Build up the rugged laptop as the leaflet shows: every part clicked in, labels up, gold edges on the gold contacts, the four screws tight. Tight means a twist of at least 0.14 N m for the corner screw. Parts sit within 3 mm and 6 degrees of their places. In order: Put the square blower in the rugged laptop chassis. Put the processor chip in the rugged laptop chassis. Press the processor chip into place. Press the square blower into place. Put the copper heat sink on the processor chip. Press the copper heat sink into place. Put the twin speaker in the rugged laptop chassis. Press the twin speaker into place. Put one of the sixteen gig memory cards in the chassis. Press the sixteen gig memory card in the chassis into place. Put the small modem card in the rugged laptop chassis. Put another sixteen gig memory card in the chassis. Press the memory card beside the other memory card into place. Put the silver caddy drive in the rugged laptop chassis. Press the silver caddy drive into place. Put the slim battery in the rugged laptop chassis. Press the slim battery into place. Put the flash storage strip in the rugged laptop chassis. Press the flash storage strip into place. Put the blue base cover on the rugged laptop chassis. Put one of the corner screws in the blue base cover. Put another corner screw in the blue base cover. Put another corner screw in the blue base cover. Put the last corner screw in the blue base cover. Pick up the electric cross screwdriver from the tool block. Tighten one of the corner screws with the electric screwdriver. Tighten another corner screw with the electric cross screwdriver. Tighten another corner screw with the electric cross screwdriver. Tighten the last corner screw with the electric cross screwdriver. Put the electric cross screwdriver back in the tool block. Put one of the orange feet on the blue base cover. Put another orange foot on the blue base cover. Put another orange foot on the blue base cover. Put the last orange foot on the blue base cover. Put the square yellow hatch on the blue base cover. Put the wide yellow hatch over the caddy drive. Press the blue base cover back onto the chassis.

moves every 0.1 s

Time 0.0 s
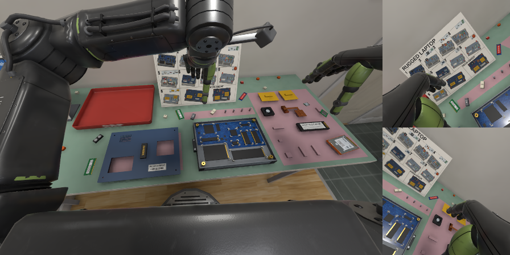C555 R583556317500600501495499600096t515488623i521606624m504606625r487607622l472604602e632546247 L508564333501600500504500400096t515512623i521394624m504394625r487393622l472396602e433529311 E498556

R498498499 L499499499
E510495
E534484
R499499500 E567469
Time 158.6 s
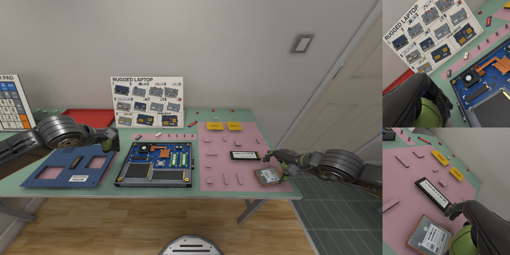C542 R583619319500600500482500598081t515499625i524595626m506595625r490540566l478539559e634554236 L424601331499600499500499400000t521456580i517453624m506457574r490460566l478461559e369564255 E500542

L501500500500500501500
L501500500
hold
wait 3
R499500500 L500500500
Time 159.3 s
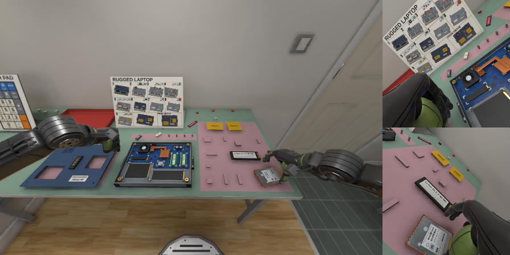C542 R583619319500600500482500598081t515499625i524595626m506595625r490540566l478539559e634554236 L424601331499600499500499400000t521456580i517453624m506457574r490460566l478461559e369564255 E500542

hold
hold
R499507499500499500500
R499515498
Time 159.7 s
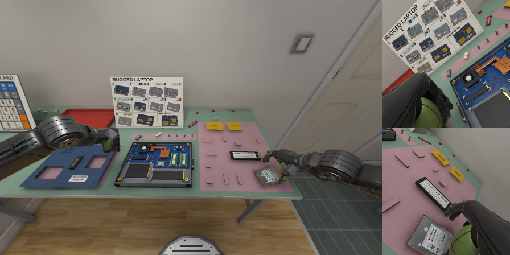C542 R582621319500600500481500598081t515499625i524595626m506595625r490540566l478539559e634554236 L424601331499600499500499400000t521456580i517453624m506457574r490460566l478461559e369564255 E500542

R499518498500499500500
R499516499500499500500
R500513500
R500510499
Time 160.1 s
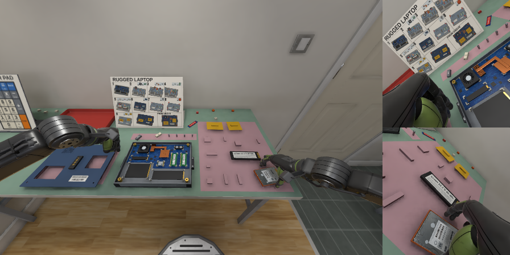C542 R582628318500600500480500598081t515499625i524595626m506595625r490540566l478539559e633555238 L424601331499600499500499400000t521456580i517453624m506457574r490460566l478461559e369564255 E500542

R500505499
hold
R500500500
hold
Rt500503500i500496500m500495500
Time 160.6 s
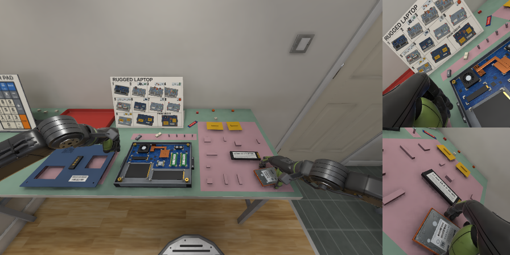C542 R582630318500600500480500598081t515499625i524595626m506595625r490540566l478539559e633555239 L424601331499600499500499400000t521456580i517453624m506457574r490460566l478461559e369564255 E500542

hold
Rt500503500i500496500m500495500
Rt500503500i500496500m500495500
Rt500503500i500496500m500495500
Rt500503500i500496500m500499500
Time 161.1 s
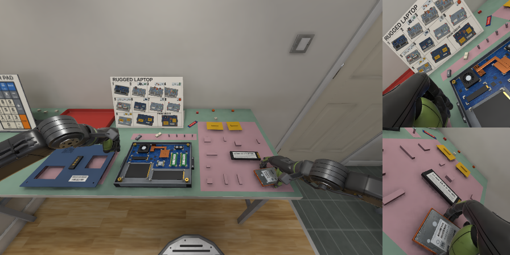C542 R582630318500600500480500598070t515503625i524588626m506588625r490540566l478539559e633555239 L424601331499600499500499400000t521456580i517453624m506457574r490460566l478461559e369564255 E500542

Rt500498500i500496500m500501500
Rt500505500i500498500m500497500
Rt500517500i500493500m500491499r500500498l501500498
Rt501529498i499488500m500486498r500500497
Rt502530497i499487499m500486497l501501497
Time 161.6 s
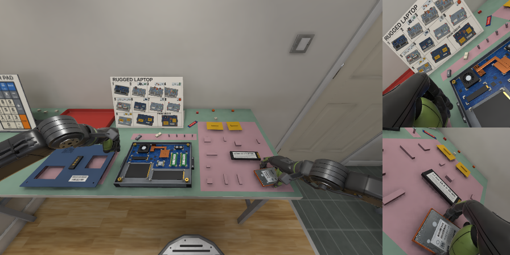C542 R582630318500600500480500598067t515505625i524587626m506587625r490540564l479539558e633555239 L424601331499600499500499400000t521456580i517453624m506457574r490460566l478461559e369564255 E500542

Rt502530496i499485499m500484497r500500497
Rr500500497l501500498
Rl500500498
Rr500500497l500500498
R499498500
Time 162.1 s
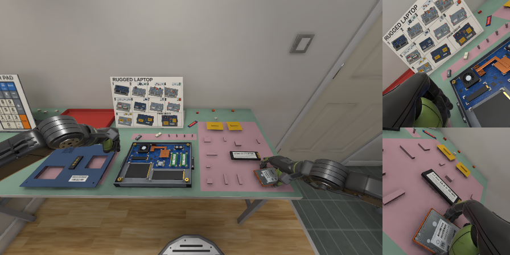C542 R582630318500600500480500598066t515505624i524586625m507586625r490540560l479540554e633555239 L424601331498600499500499400000t521456580i517453624m506457574r490460566l478461559e369564255 E500542

R499492499r500501497l500501498
R499484499
R499471499
R499462499r500501499l500501498
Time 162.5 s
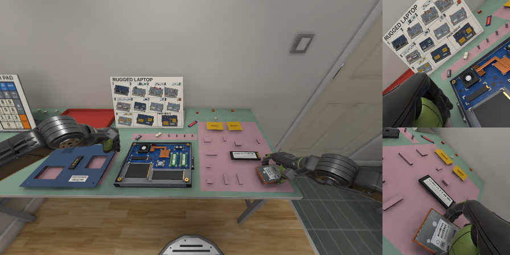C542 R582621318500600500480500598066t515505624i524586625m507586625r490541557l478541552e634555237 L424601331498600499500499400000t521456580i517453624m506457574r490460566l478461559e369564255 E500542

R499472499
hold
Rt502529497r499501499
hold
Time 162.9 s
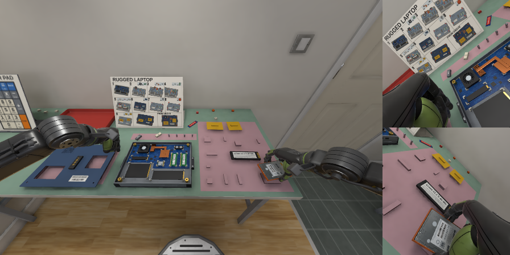C542 R582616318500600500480500598066t515505624i524586625m507586625r490542556l478542551e634554235 L424601331499600499500499400000t521456580i517453624m506457574r490460566l478461559e369564255 E500542

B500501500
B498507500
B493519500
B489533499
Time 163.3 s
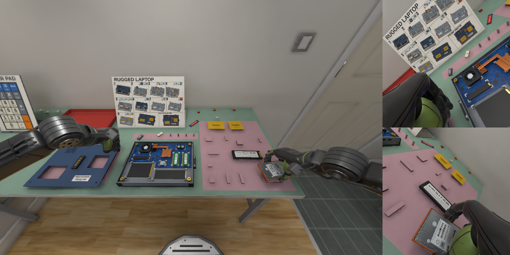C542 R581617318499600500480500598066t515505624i524586625m507586625r490542556l478542551e633554235 L423601330498600499500499400000t521456580i517453624m506457574r490460566l478461559e368564254 E500542

B485544498
B482552498
B480557498
B481557498
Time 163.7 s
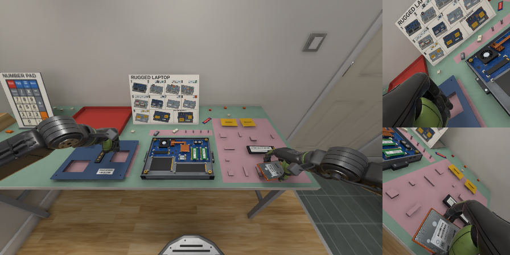C542 R582616318500600500480500598066t515505624i524586625m507586625r490542556l478542551e637554237 L424601331499600499500499400000t521456580i517453624m506457574r490460566l478461559e372564256 E500542

B482554499
B484548499
B487538499
B491527499
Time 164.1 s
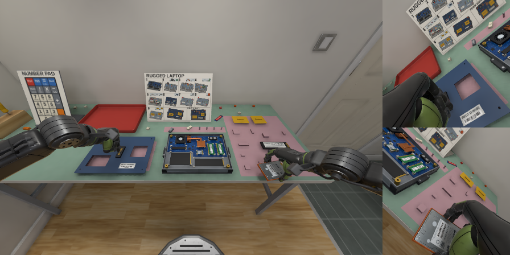C542 R582616318501600500480500598066t516505624i524586625m507586625r490542556l478542551e637554236 L425602331499600500500500400000t521456580i517453624m506457574r490460566l478461559e372564256 E500542

B495513500
hold
hold
hold
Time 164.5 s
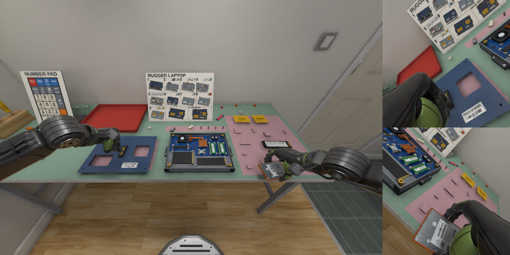C542 R582617318500600500480500598066t516505624i524586625m507586625r490542556l478542551e633554234 L425601331498600499500499400000t521456580i517453624m506457574r490460566l478461559e368564255 E500542

hold
hold
hold
hold
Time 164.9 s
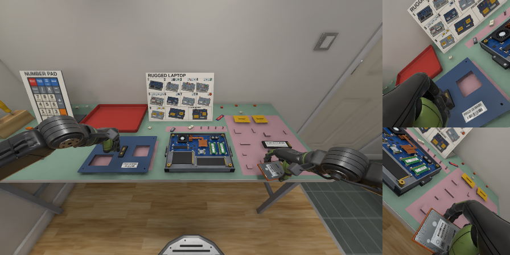C542 R582616318500600500480500598066t516505624i524586625m507586625r490542556l478542551e634554235 L424601331499600499500499400000t521456580i517453624m506457574r490460566l478461559e369564255 E500542

hold
R479499505500501500500
R458499510500502500500
R448499512500503499500
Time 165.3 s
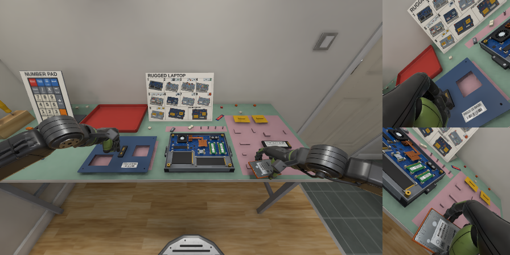C542 R570616321500600500482500598066t516505624i524586625m507586625r490542556l478542551e633555244 L424601331498600499500499400000t521456580i517453624m506457574r490460566l478461559e369564255 E500542

R449500512500503499500
R448499511500502500500
R449499511500502500500e475510560
R450499511500503500500e469508559
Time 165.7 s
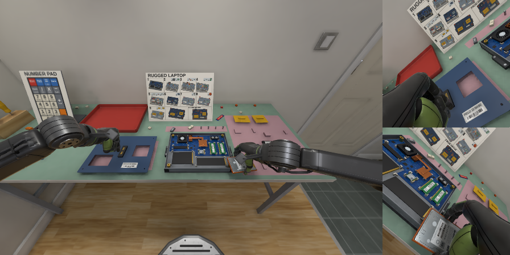C542 R548617325500600500486500599066t516505624i524586625m507586625r490542556l478542551e625560269 L424601331498600499500499400000t521456580i517453624m506457574r490460566l478461559e369564255 E500542

R450499511501503500500e465507555
R449499510501502500500
R450498510500502500500
R450499511500503500500
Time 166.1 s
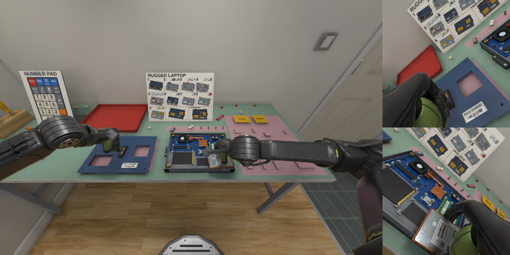C542 R526617330500600500490500599066t516505624i524586625m507586625r490542556l478542551e608564292 L425602331498600499500499400000t521456580i517453624m506457574r490460566l478461559e369564255 E500542

R450499511501503500500
R450499510501502500500
R450498510500502500500
R450498510500503500500
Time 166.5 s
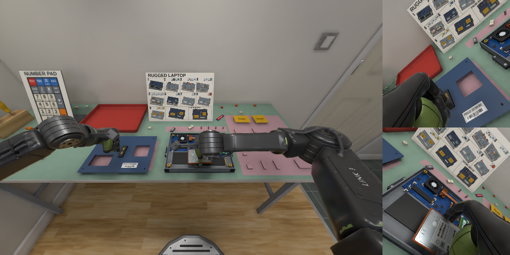C542 R504617335500600499494501600066t516505624i524586625m507586625r490542556l478542551e586566306 L425602331499600499500499400000t521456580i517453624m506457574r490460566l478461559e369564254 E500542

R452500510501503500500
R460508509501502500500
R469515506501502501500
R484512503
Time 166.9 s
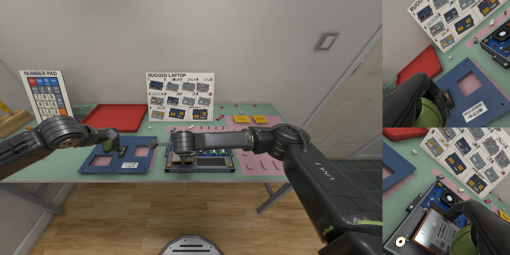C542 R488621338500600500498500600066t516505624i524586625m507586625r490542556l478542551e567568311 L425602330499600499500499400000t521456580i517453624m506457574r490460566l478461559e370564254 E500542

R496504500
R501499499500500500500
hold
hold
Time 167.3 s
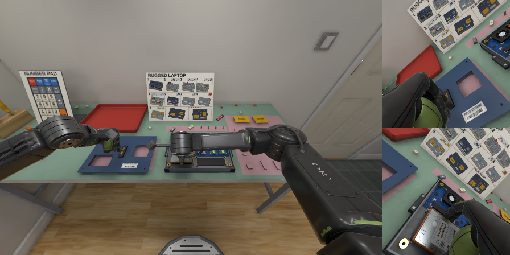C542 R487622338500600500498500600066t516505624i524586625m507586625r490542556l478542551e565569311 L425601331499600499500499400000t521456580i517453624m506457574r490460566l478461559e369564255 E500542

hold
hold
R502498499
R503498499
hold
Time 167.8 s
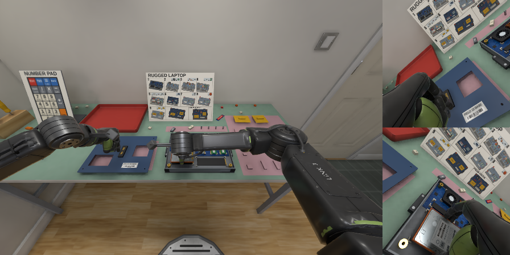C542 R488622338500600500498500600066t516505624i524586625m507586625r490542556l478542551e566569311 L425602330499600499500499400000t521456580i517453624m506457574r490460566l478461559e369564255 E500542

hold
hold
R500501499
R500503500
R500505500
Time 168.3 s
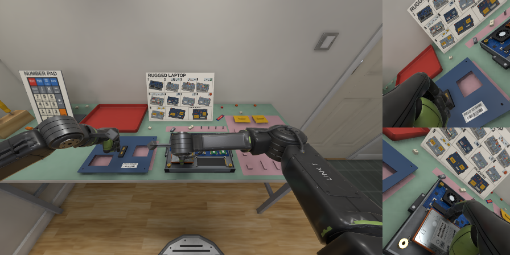C542 R487623338500600500498500600066t516505624i524586625m507586625r490542556l478542551e566569311 L425602331499600499500499400000t521456580i517453624m506457574r490460566l478461559e369564255 E500542

R500504500
R500502500
hold
hold
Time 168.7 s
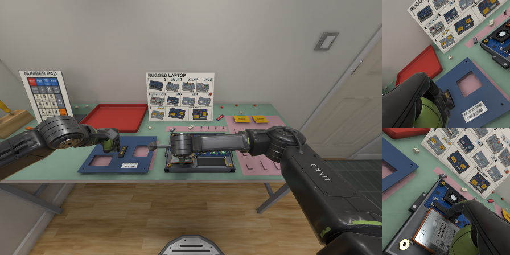C542 R487624339500600500498500600066t516505624i524586625m507586625r490542556l478542551e565570311 L425602330499600499500499400000t521456580i517453624m506457574r490460566l478461559e369564255 E500542

hold
R501499499
R501501499
R501502499
R501503499
R501503499
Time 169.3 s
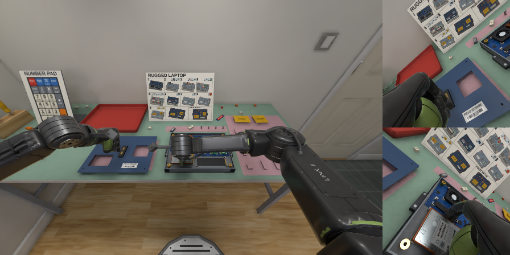C542 R487625339500600500498500600066t516505624i524586625m507586625r490542556l478542551e565571311 L425602331499600499500499400000t521456580i517453624m506457574r490460566l478461559e369564255 E500542

R501503499
R501502499
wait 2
R501500499t500515500i499493500m500492499
Rt500501500i500500501m500500501
